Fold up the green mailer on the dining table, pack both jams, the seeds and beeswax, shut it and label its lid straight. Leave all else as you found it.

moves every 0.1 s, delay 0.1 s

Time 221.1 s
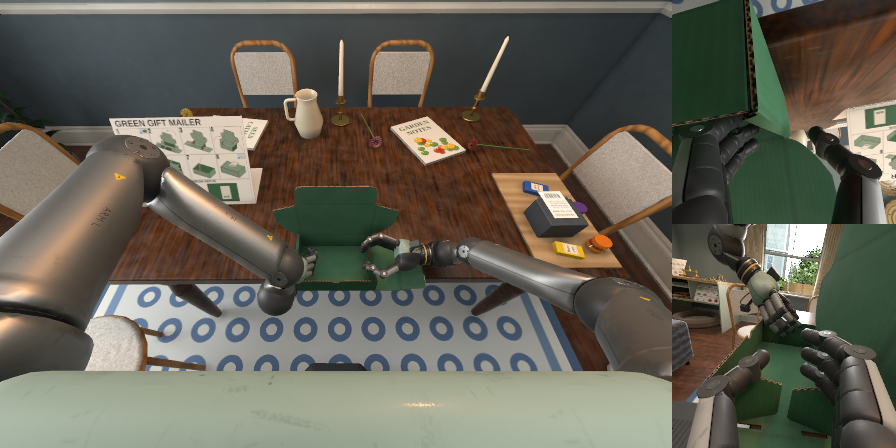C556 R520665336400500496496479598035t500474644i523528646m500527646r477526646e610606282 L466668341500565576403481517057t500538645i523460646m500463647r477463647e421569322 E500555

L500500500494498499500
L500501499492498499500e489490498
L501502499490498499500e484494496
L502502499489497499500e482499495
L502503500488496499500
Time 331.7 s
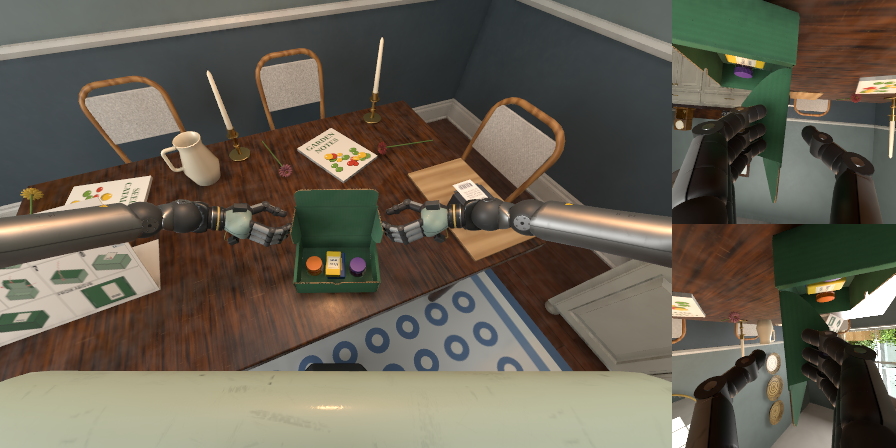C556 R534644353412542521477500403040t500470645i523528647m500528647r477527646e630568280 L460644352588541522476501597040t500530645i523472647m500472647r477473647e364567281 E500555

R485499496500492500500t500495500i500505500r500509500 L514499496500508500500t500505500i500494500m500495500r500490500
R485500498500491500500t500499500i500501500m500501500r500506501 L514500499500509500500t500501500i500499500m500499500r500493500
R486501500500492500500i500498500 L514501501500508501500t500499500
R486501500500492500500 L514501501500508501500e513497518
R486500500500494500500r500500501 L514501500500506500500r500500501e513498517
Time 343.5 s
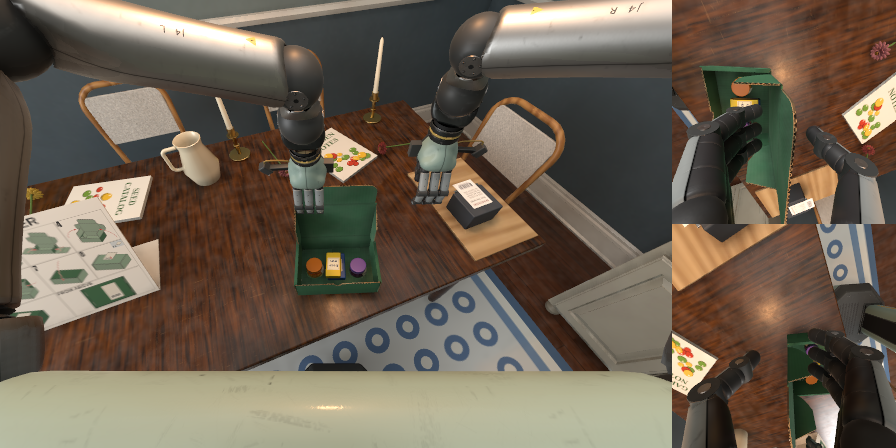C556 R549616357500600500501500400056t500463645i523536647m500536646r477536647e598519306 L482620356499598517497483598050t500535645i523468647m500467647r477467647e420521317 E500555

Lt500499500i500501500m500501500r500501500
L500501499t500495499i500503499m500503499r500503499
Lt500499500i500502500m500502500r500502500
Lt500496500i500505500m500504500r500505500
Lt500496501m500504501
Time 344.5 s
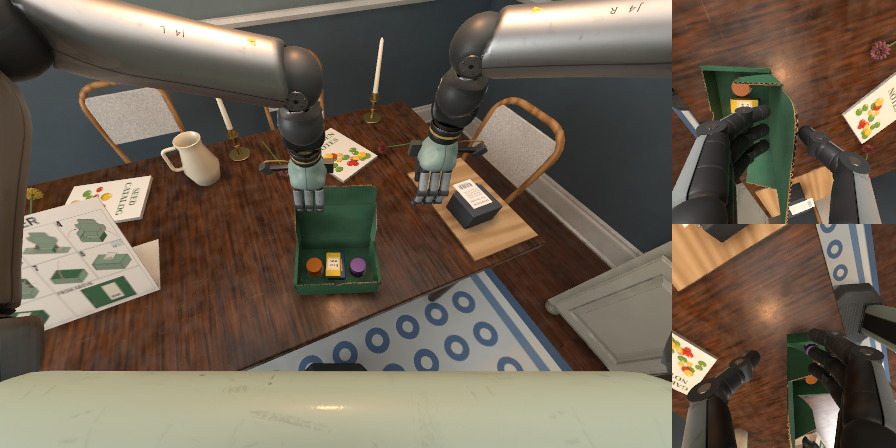C556 R549616357500600501501501400056t500463645i523536647m500536646r477536647e598519306 L482620356499598517497483598031t500525645i523477646m500476646r477476646e420521317 E500555

Lt500495500i500504500m500505500r500504500
Lt500495500i500504500m500505500r500504500
Lt500495500i500504500m500505500r500504500
Lt500495500i500504500m500505500r500504500
Lt500495500i500504500m500505500r500504500
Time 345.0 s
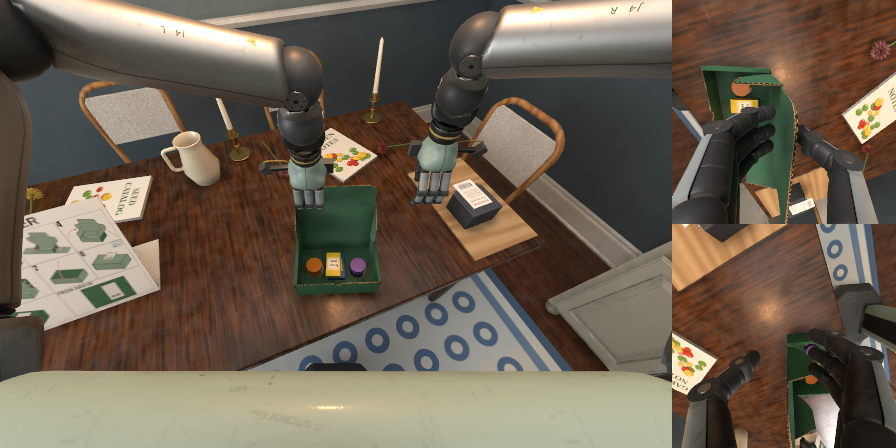C556 R549616357500600501501501400056t500463645i523536647m500536646r477536647e598519306 L482620356499598517497483598018t500519645i523482646m500483646r477482646e420521317 E500555

Lt500495500i500504500m500505500r500504500
Lt500495500i500504500m500505500r500504500
Lt500495500i500504500m500505500r500504500
Lt500495500i500504500m500505500r500504500
Lt500495500i500504500m500505500r500504500
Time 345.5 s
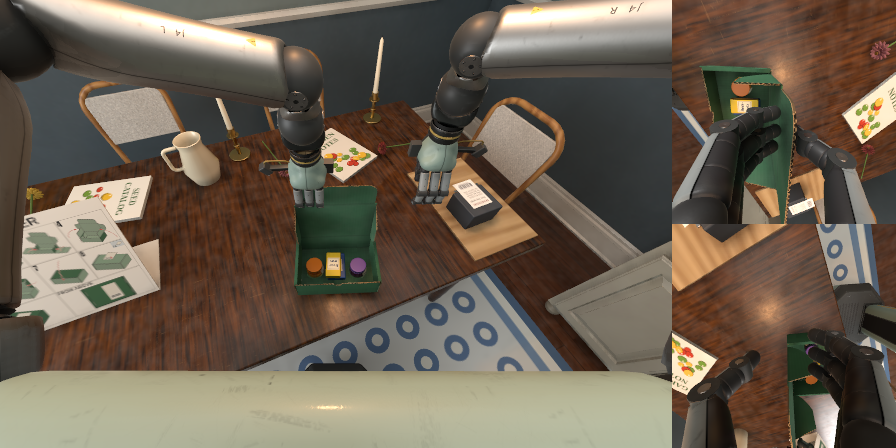C556 R550616357500600501501501400056t500463645i523536647m500536646r477536647e598519306 L482620356499598517497483598005t500512645i523488646m500490647r477487646e420521317 E500555

Lt500495500i500504500m500505500r500504500
Lt500500499i500504500m500501500r500504500
Lt500501499i500505500m500500499r500504500
Li500499500r500504500
Lt500495499i500501500m500503499r500501500
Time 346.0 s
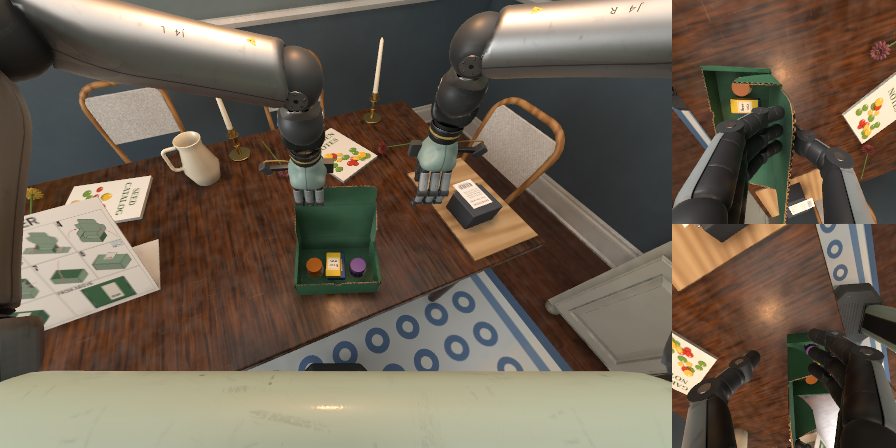C556 R550616358500600501501501400056t500463645i523536647m500536646r477536647e598519306 L482620356499598517497483598002t500512645i523492647m500492647r477493646e420521317 E500555

Lt500489496i500503498m500506498r500502498
Lt500484493i500507497m500509497r500505497
L499501498501500500500t500484493i500508497r500506497
L499502494508499500500m500509497e498495498
L499502489514500500500
L500503485517500500500t500486493i500507497m500509496
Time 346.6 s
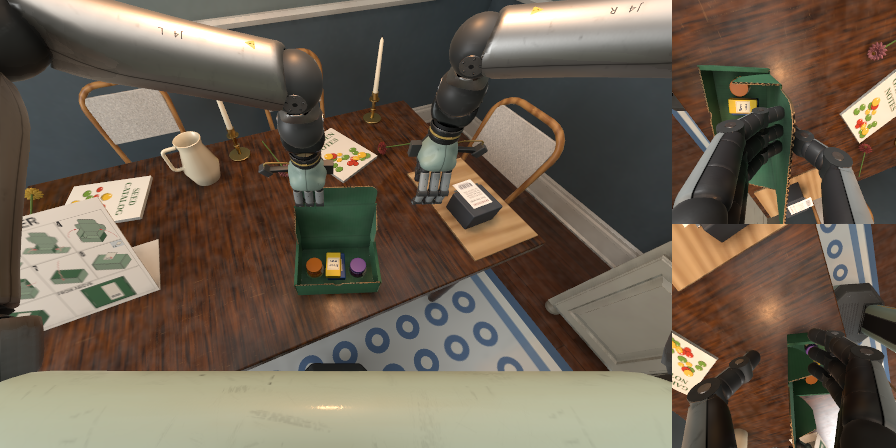C556 R549616357500600500501500400056t500463645i523536647m500536646r477536647e598519306 L482620355499598522496478597000t500509645i523492646m500493647r477493646e420521316 E500555

L500504486517500500500
L500505490516500500500
L499506494514500500500
L499507497514500500500
L500508498514500501500
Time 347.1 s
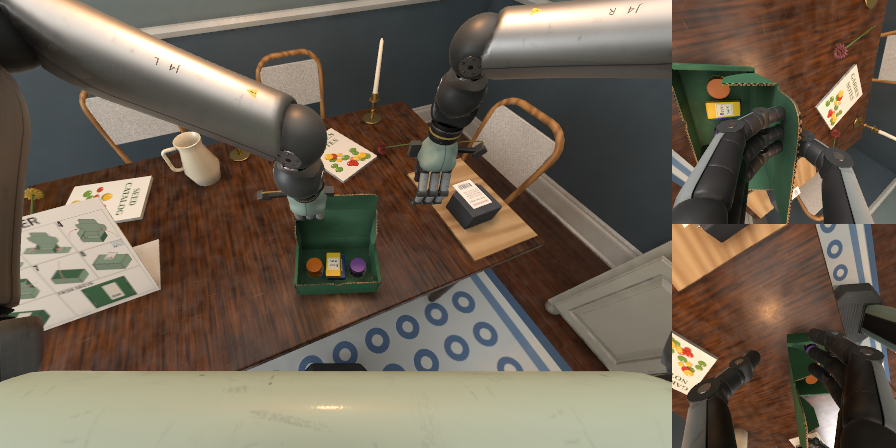C556 R549616358500600501501501400056t500463645i523536647m500536646r477536647e598520306 L482621351498587550496450587000t500510645i523493646m500494646r477494646e423519317 E500555

L500510498513501501500
L500511499511501500500i500504499m500507498r500504499e522506504
L500512499509500500500e526504503
L500513498508500500500t500483492i500504498r500503498e529504502
L500515497508500500500e531505502
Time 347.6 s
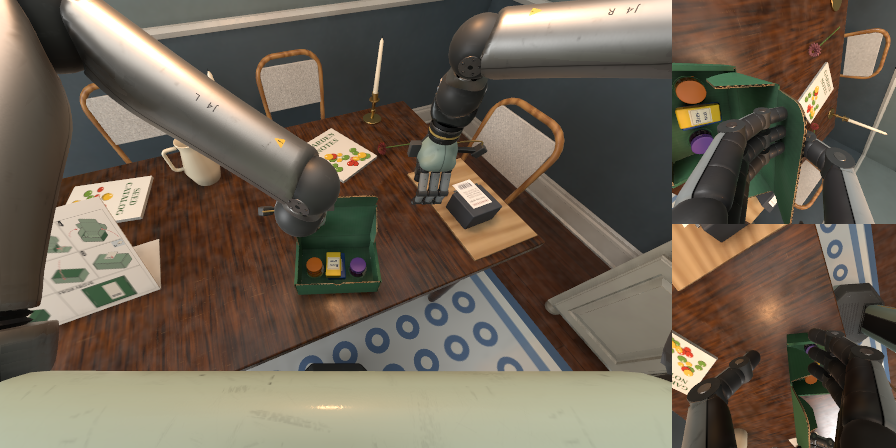C556 R550616358500600501501501400056t500463645i523536647m500536646r477536647e598520307 L482623351497573568497432573000t500512645i523495645m500496645r477496645e435520319 E500555

L500516497507500500500e532507501
L500517497505500500500e530508500
L500517497504500500500e526508500
L500517497503500500500e526509499
L500516497503500500500e524510499
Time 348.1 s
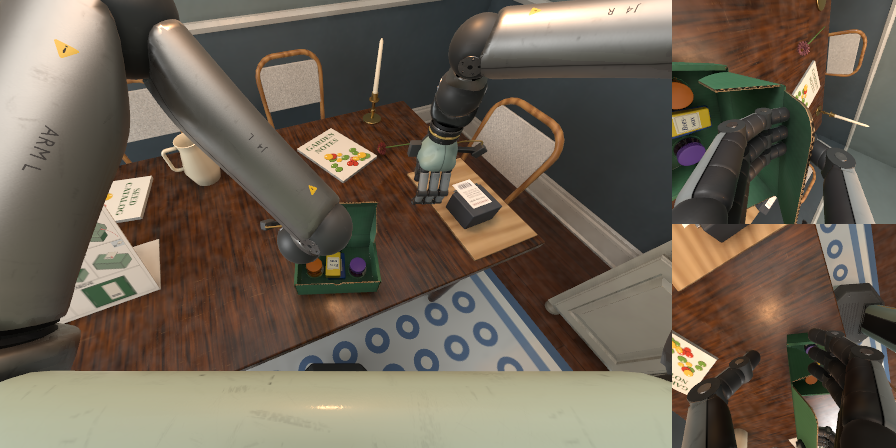C556 R549616358500600501501501400056t500463645i523536647m500536646r477536647e597520307 L482627350497564577497423563000t500513646i523497643m500498644r477498643e451521318 E500555

L499513498e514507499
hold
L499508500499500500500
hold
R497501501498500500500
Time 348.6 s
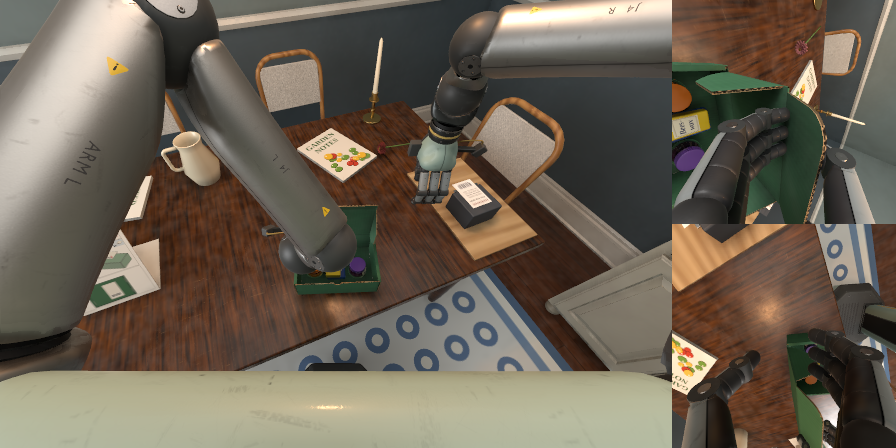C556 R549616358500600501501501400056t500463645i523536647m500536646r477536647e597520307 L482629350497561579497420561000t500514646i523497643m500498644r477498643e458523318 E500555

R487501506492500499500
R476502512485499499500
R467502515481498499500e430506529
R464503514481498499500e417506524
R462502510485499500500e419509516
